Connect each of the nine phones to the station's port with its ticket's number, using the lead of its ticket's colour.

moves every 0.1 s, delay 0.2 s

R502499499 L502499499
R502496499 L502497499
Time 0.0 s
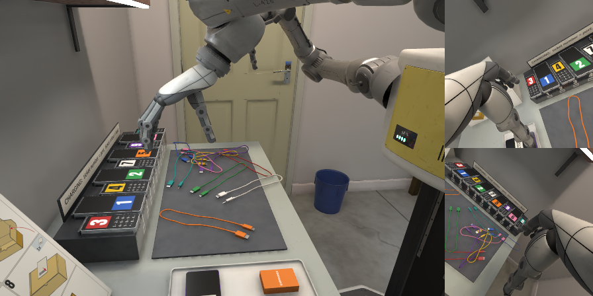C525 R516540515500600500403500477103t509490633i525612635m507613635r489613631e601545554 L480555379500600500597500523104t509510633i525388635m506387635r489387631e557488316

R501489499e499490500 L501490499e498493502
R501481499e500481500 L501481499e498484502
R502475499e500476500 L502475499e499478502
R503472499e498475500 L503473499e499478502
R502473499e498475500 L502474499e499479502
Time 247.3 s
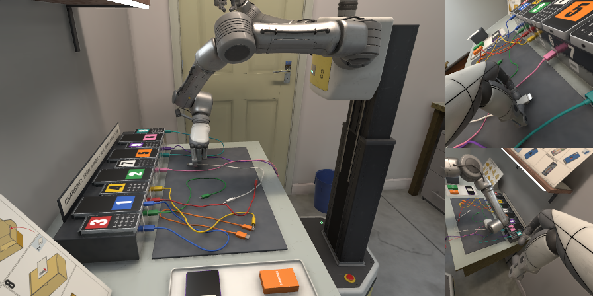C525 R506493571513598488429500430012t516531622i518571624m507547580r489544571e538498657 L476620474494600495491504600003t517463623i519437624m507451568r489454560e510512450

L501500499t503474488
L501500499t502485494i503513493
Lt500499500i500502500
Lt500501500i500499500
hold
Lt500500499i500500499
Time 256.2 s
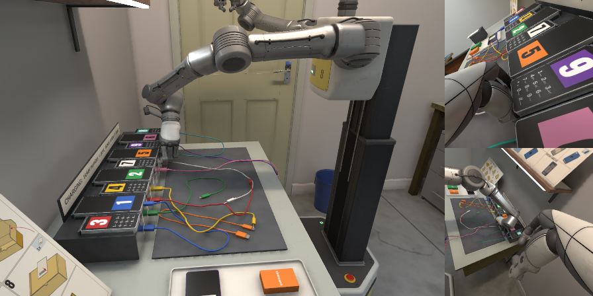C525 R506493571513598488429500430012t516531622i518571624m507547580r489544571e538498657 L450617472491599494478503598005t517464622i520434624m507451567r489454560e509520459

Lt499505500i499495500m500501505r500502505
L502499499t499505501m500502508r500503507
Lm500502508r500503507
Li499500500m500500507r500501506
Lt499503501
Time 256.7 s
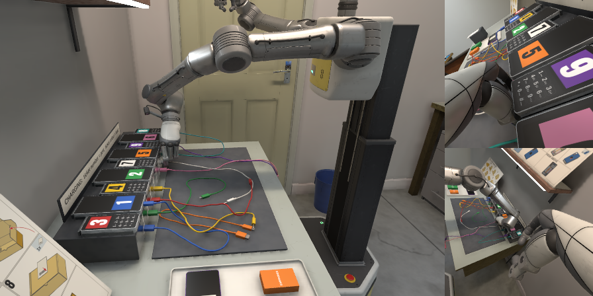C525 R506493571513598488429500430012t516531622i518571624m507547580r489544571e538498657 L451617471491599495478503598011t517468621i519429623m507453574r489456566e509520459

Lm500499503r500499503
Lm500500502
L502498500
L506489500t499503500
L510477500
L519466498500497500500t500501500
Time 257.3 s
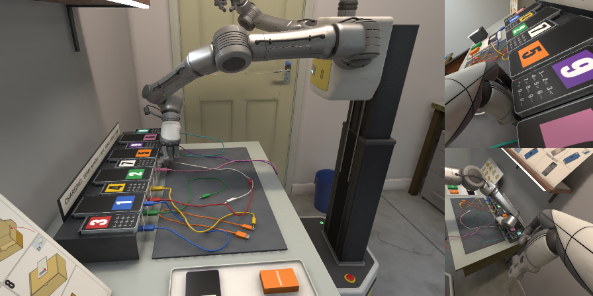C525 R506493571513598488429500430012t516531622i518571624m507547580r489544571e538498657 L451617471491599495478503598012t516469622i518429623m507453580r489456571e509519459

L527460495500492500500t500499500
L527459485501482499500t500498500
L523462474501472498500
L521473463501466498500
L523486456501464498500
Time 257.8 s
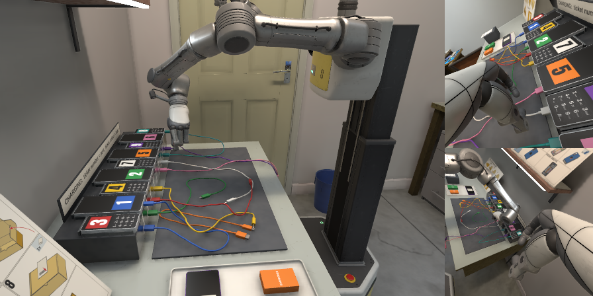C525 R506493571513598488429500430012t516531622i518571624m507547580r489544571e538498657 L461599470491599494466503594013t516470622i518429623m507453580r489456571e511505449

L525495451502464498500
L526498449502464498500
L528499448502464499500
L528500449502464499500
L527500449501464499500e524506462
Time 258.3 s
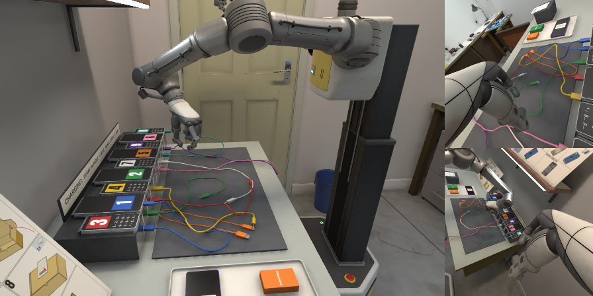C525 R506493571513598488429500430012t516531622i518571624m507547580r489544571e538498657 L473592447497600493417502556012t516470622i518429623m507453580r489456571e518504429

L527500450501465500500
L527499451502465500500
L528500450502465500500
L527500450501465501500
L527501451501465501500
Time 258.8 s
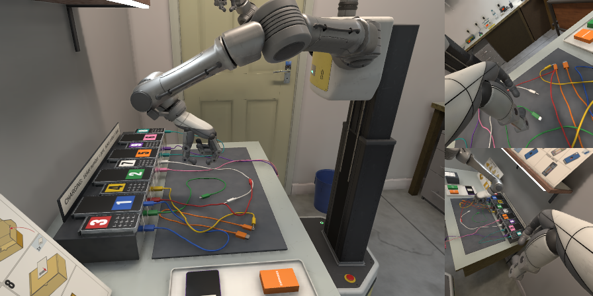C525 R506493571513598488429500430012t516531622i518571624m507547580r489544571e538498657 L487592421501600495400501493012t516469622i518429623m507453580r489456571e534506406

L525506454501465501500
L523513458501465501500
L519524466501467502500
L515531474501470502500
L512529482500476501500e513516492
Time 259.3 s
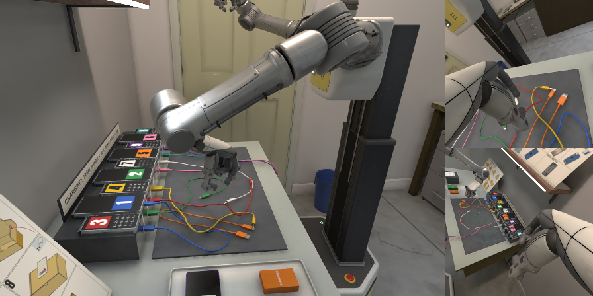C525 R506493571513598488429500430012t516531622i518571624m507547580r489544571e538498657 L501595396502600499426501433012t516469622i518429623m507453580r489456571e554510390

L509522489500483501500e509509495
L505512495500491501500
hold
hold
L500498501499500501500
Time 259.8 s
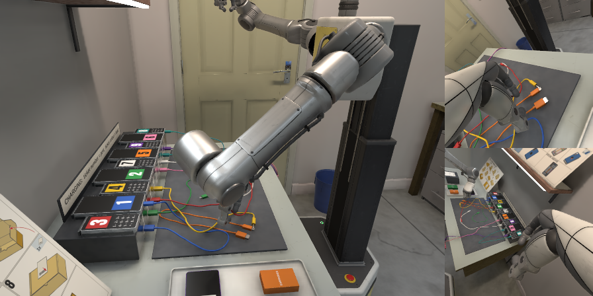C525 R506493571513598488429500430012t516531622i518571624m507547580r489544571e538498657 L506608386501600500457501410012t516469622i518429623m507453580r489456571e561516385

hold
hold
L502499502
hold
L503502500501500499500
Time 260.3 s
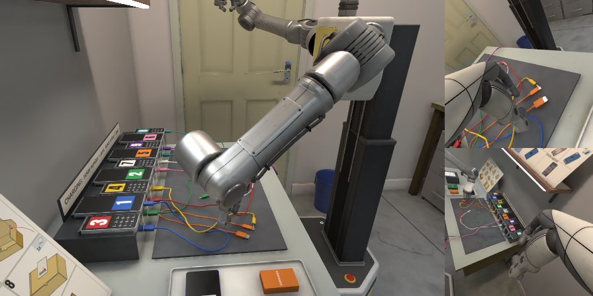C525 R506493571513598488429500430012t516531622i518571624m507547580r489544571e538498657 L506608386500600499457500410012t516469622i518429623m507453580r489456571e562516385

L507509497502500496500
L509517496502500494500
L510522496502500494500
L508521497501500496500
L506517499
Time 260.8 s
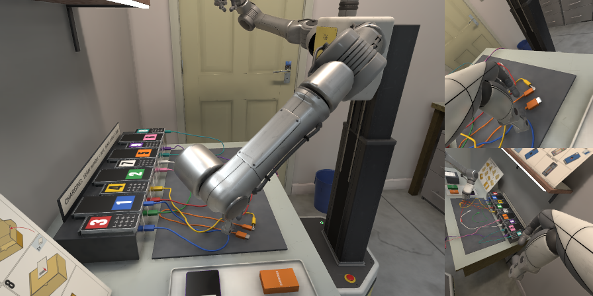C525 R506493571513598488429500430012t516531622i518571624m507547580r489544571e538498657 L509614385506600502457505410012t516469622i518429623m507453580r489456571e560520386

L504510501
L502503501
hold
hold
Li500499501
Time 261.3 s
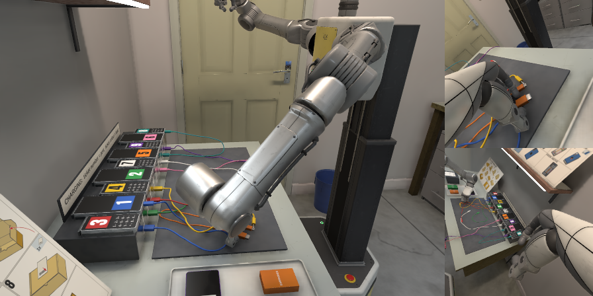C525 R506493571513598488429500430012t516531622i518571624m507547580r489544571e538498657 L511620384509600503458507410012t516469622i518430623m507453580r489456571e558527387

hold
Lt500499500i500500501
L501500501t501495500i500503501
Li500505500
Lt501495500i501505500
